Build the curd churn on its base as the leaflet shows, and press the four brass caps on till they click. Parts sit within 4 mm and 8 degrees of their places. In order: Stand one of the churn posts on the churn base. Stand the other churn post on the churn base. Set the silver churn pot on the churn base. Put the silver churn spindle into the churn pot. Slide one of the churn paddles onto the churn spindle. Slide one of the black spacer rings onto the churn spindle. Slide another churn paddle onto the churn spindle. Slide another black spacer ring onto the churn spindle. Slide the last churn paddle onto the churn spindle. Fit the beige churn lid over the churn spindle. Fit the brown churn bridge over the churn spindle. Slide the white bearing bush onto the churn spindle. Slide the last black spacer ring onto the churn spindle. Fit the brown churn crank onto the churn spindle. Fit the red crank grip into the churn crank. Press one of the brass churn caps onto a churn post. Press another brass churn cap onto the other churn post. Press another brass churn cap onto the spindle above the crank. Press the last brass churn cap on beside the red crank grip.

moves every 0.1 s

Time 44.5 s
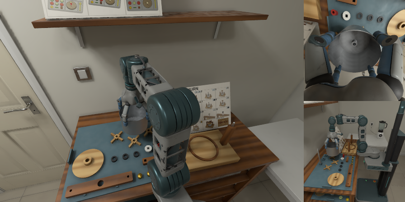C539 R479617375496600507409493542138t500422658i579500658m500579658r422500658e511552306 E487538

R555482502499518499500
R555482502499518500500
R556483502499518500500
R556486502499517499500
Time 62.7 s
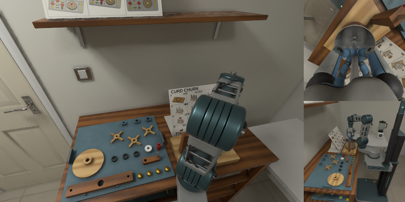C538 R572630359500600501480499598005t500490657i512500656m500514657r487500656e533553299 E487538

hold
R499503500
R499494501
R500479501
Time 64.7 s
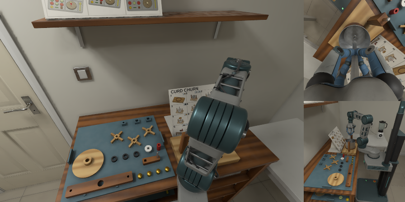C539 R571618358500600500480500598005t500490657i512500657m500514657r487500657e533553297 E487538

R500535499500501500500
R499527500
R500519500
R500512500
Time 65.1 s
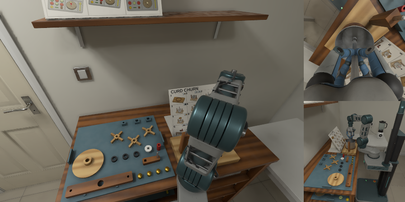C539 R571629358500600500481500598005t500490657i512500657m500514657r487500657e533553298 E487538

R500507499
R500505500
R500505500
R500506500
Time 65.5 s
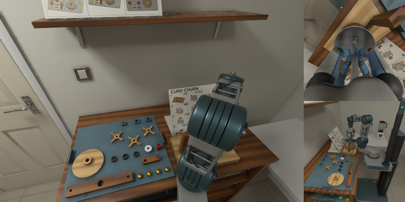C539 R571631358500600500481500598005t500490657i512500657m500514657r487500657e533553298 E487538

R500506500
R500504500
hold
hold
hold
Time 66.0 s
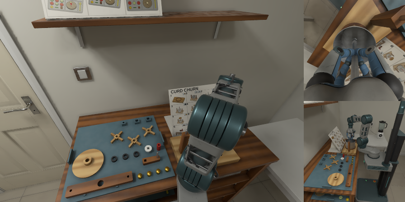C539 R571633358500600500481500598005t500490657i512500657m500514657r487500657e533553298 E487538

R499504499
R498508497
R498508497
R498506498
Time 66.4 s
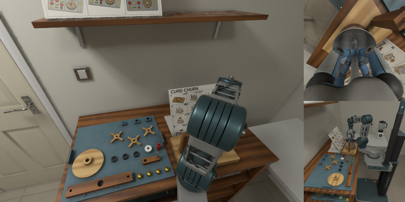C539 R571635357500600500481500598006t500490657i512500657m500514657r487500657e533553298 E487538

R499504499
hold
hold
Rt500510495i486500492m500484492r515500492
Rt500500501i501500500m500501500r501500500
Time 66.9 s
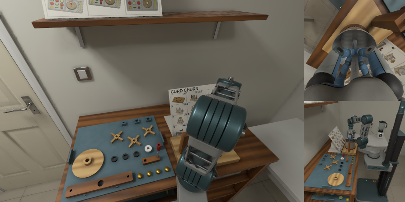C539 R571636357500600500481500598006t500489657i512500657m500514658r487500657e533553298 E487538

Rt500498500i502500500m500502500r498500500
Rt500496500i504500500m500504500r496500500
Rt500490499i509500499m500508499r491500499
Rt500489499i509500500m500508499r490500500
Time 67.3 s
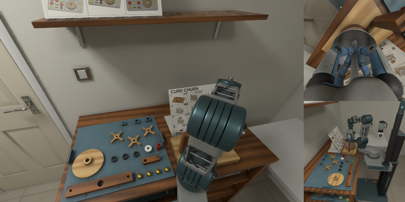C539 R571636357500600500481500598020t500481657i519500657m500521657r481500657e533553298 E487538

Rt500493500i505500501m500504500r495500501
Rr499500501
hold
Rt500501500m500499500
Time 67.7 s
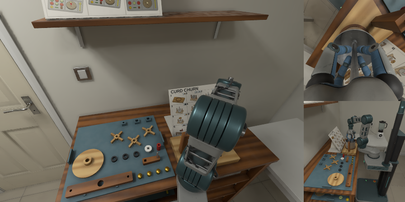C539 R571636357500600500481500598027t500477657i522500658m500523658r477500658e533553298 E487538

hold
hold
hold
R500492500t500488500i512500500m500512500r488500500
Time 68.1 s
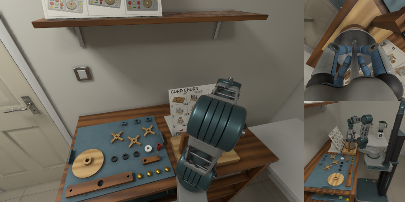C539 R570636357500600500481500598027t500477657i523500658m500523657r477500658e533553298 E487538

R500483500t500479500i524500500m500524500r476500500
R500473500t500473501i534500500m500534500r466500500
R500468500t500471501i532500500m500532500r468500500
R500468500t500478499i521500499r479500499
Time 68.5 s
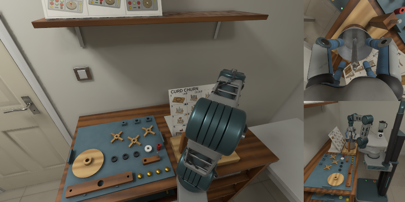C539 R570624357500600500481500598096t500443659i558500658m500558658r442500658e532553296 E487538

R500471501t500487499
R495476503
R487481506t500499500
R474486511500499500500
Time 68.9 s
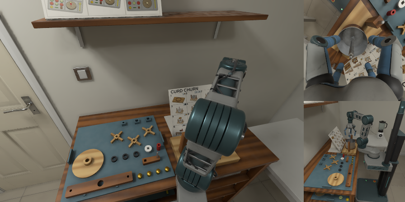C539 R567615359500600500481500598110t500435657i564500657m500564658r436500657e531553296 E487538

R462490516500498500500e488499503
R452495518500495500500
R447499518500493500500
R445503514500491500500
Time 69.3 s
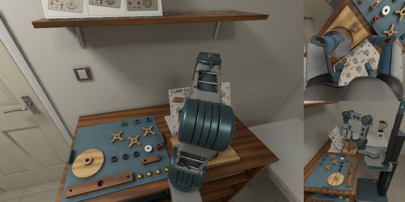C539 R546613366500600500474500596110t500436657i564500657m500565658r436500657e526553297 E487538

R444506512500488501500
R444510509500486501500
R445513507500485500500
R446517506500484500500
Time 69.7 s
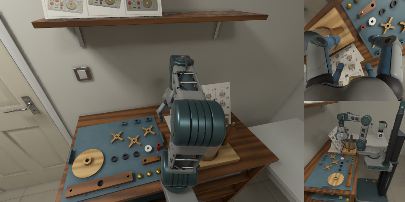C539 R522618369501600499455501589110t500436657i564500657m500565658r436500657e522553297 E487538

R447519506500483501500
R448522506500483501500
R449523506501484501500
R448524506501484501500
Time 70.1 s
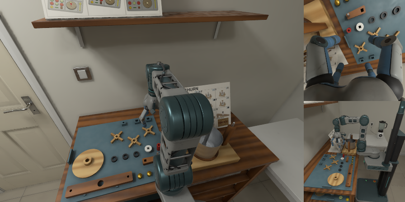C539 R500627372501600500435501576110t500436657i564500657m500565658r436500657e517552302 E487538

R449525506500485501500
R449526506500485501500
R449525506501486501500
R449524506501488501500
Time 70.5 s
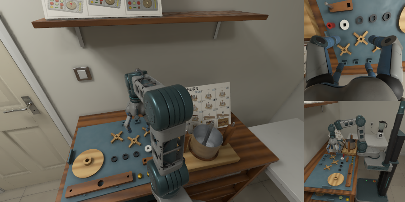C539 R478638374501600499420501560110t500436657i564500657m500565658r436500657e508553310 E487538

R449524507501490501500
R449524507501493501500
R449523506501495501500
R453523505
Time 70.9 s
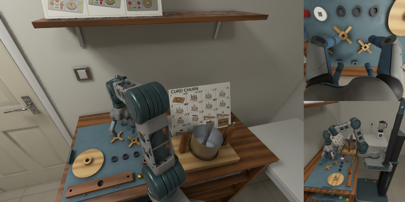C539 R457648377500600500415501552110t500436657i564500657m500565658r436500657e496557319 E487538

R459524506
R472525505
R483523503
R493517502
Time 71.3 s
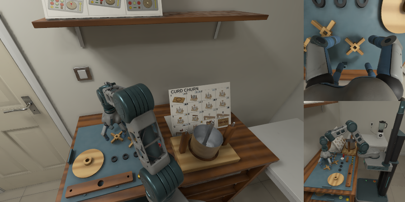C539 R446658378500600500415500552110t500436657i564500657m500565658r436500657e486562325 E487538

R498511501
R501507500500500500500
R501504500
R501503501
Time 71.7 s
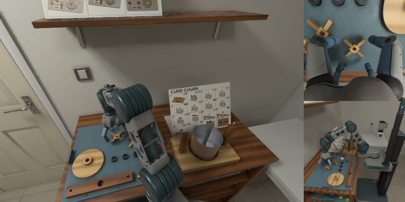C539 R445660378500600500415500552110t500436657i564500657m500565658r436500657e485563327 E487538

R500502501
hold
R500500500
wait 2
R500506500
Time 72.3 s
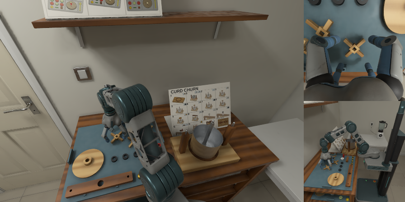C539 R445661378500600500415500552110t500436657i564500657m500565658r436500657e485563327 E487538

R500513499
R500517499
R500516500
R501514499
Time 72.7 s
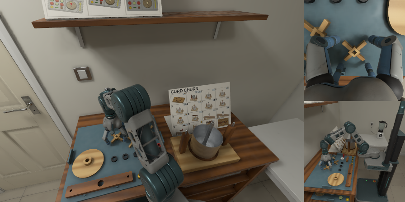C539 R445667378500600500415500552110t500436657i564500657m500565658r436500657e483565329 E487538

R501510500
R500505500
hold
hold
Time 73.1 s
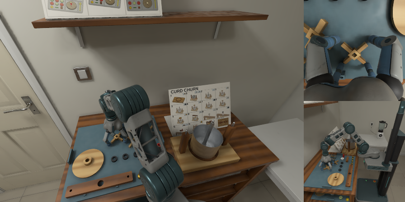C539 R445670378500600500415500552110t500436657i564500657m500565658r436500657e483566330 E487538

hold
Rt500505500i495500500m500496500r505500500
hold
Rt500505500i495500500m500496500r505500500
Rt500505500i495500500m500495500r505500500
Rt500505500i495500500r505500500
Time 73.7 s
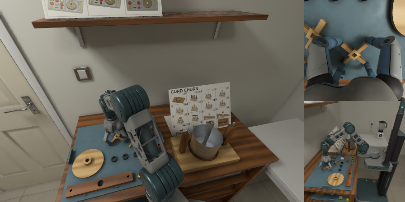C539 R445670378500600500415500552099t500442657i559500657m500560658r441500657e483566330 E487538

Rt500505500i495500500m500495500r505500500
Rt500505500i495500500m500495500r505500500
Rt500501500i499500500m500499500r501500500
Rt500505499i492500499m500492499r508500499
Rt500510499i485500498m500485498r516500498
Rt500513498i479500497m500479497r521500497
hold
R500496500
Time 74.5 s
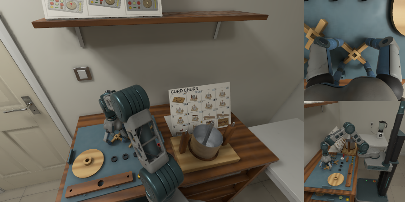C539 R446670378500600500415500552091t500446657i555500657m500556658r445500657e483566330 E487538

R500488500
R503481500
R509476499
R520474497
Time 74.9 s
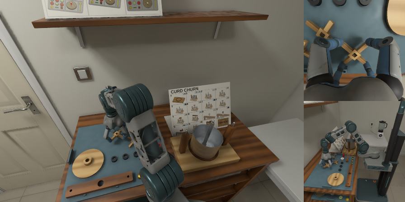C539 R448661377500600500415500552091t500446657i555500657m500556658r445500657e485563327 E487538

R533473495500499500500
R543473493500498500500
R548474492499496500500
R550474492499494500500e531488477
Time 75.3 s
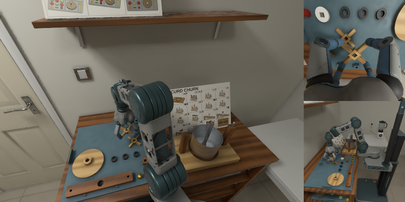C539 R466650375499600500412499548091t500446657i555500657m500556658r445500657e498556319 E487538

R550474493499491499500
R550474492500490499500
R550474492500489499500
R550473492499487499500
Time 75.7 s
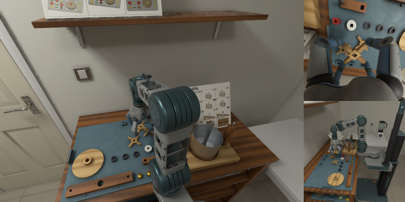C539 R487639371499600501406499534091t500446657i555500657m500556658r445500657e511553308 E487538

R550473492499486499500
R550473493499486499500
R550473492499486499500
R550474492499486499500
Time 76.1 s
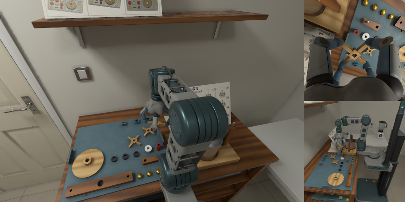C539 R508627368500600500401499514091t500446657i555500657m500556658r445500657e523553299 E487538

R550475492499486499500
R551475493500487499500
R551475493500487500500
R551475492499488500500
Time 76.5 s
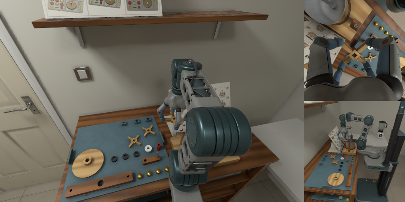C539 R530617365499600500400499495091t500446657i555500657m500556658r445500657e531554292 E487538

R552476492499489499500
R551476493500491499500
R551476492500493499500
R549477492499495500500
